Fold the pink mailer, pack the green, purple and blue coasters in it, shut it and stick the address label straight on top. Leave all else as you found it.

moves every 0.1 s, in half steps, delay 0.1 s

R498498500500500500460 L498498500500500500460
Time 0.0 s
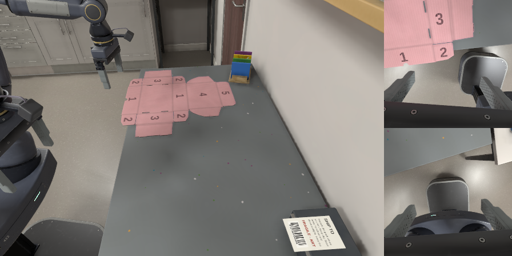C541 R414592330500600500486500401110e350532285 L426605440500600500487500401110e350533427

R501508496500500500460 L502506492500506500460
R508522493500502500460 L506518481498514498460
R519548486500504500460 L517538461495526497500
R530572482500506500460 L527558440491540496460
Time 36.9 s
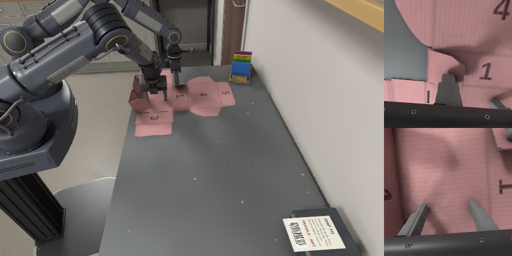C541 R453655477498597525600500507070e444548403 L475649505500600500508500400000e413543494

L495444571500502500540
L496464546500508500540
L497486514500520502540
L501494496497536503540
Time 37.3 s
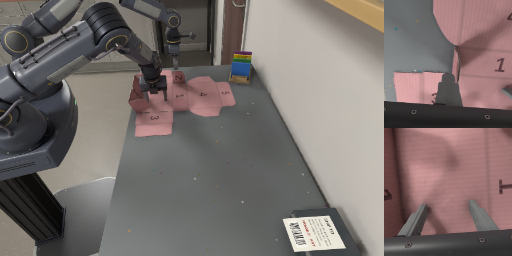C541 R453655477498597525600500507070e444548403 L474637518500600500505500400002e409540499

L501496494497550503540
L501496494495558503540
L500494492495564505540
L500494492495566505540
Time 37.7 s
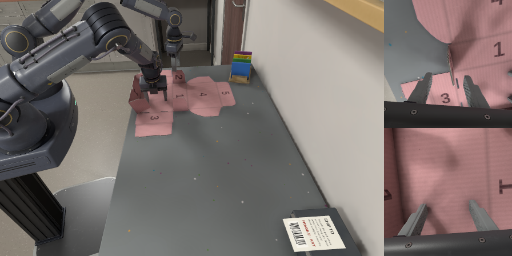C541 R453655477498597525600500507070e444548403 L475636517497600498472497404059e409541501

L502494492495566503536
L501494494495564503500
L501492494495566503500
L499494494495566505500
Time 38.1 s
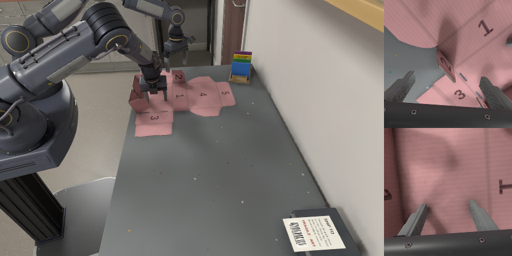C541 R453655477498597525600500507070e444548403 L475634516493600497432493427110e409544503

L501496494497564505500
L501498494497562503500
L499504494496558501500
L495526497496548501500
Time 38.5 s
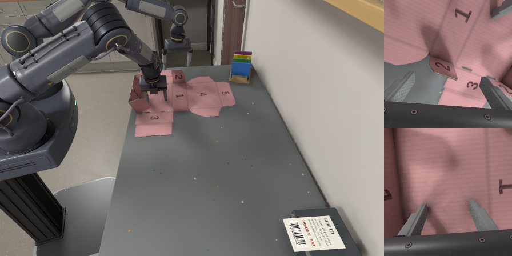C541 R453655477498597525600500507070e444548403 L476634515489599498406488467110e410547503

L493546496498534500500
L493552496501518496500
L494542499
L494524499500500498500
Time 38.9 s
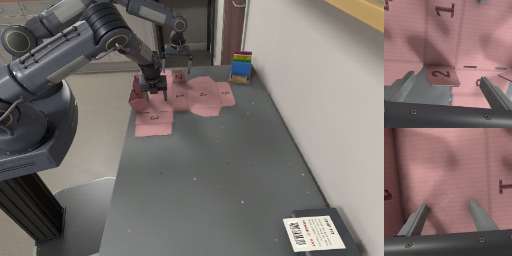C541 R453655477498597525600500507070e444548403 L475641514489599499401489493110e411550505

L498508500
hold
hold
L488500499
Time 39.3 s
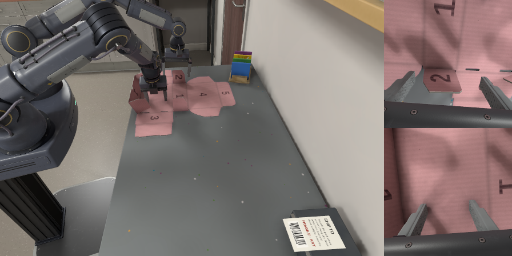C541 R453655477498597525600500507070e444548403 L474645514489599499401489493110e411551505

L476496499500502500500
L472486498
L474476496
L472472496500500502500
